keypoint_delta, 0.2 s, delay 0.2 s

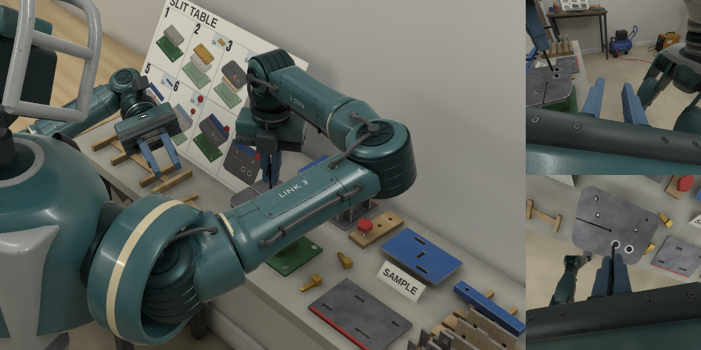R 15 887 1118, 0 100 1, 98 0 -22, 4. L -171 905 1165, 42 23 -88, -90 23 -37, 26. Base. Camera 1070, 0 62 78, 100 0 0

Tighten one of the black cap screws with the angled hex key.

R502507496504500500495500500 L500500500500500500500500500 B500500500
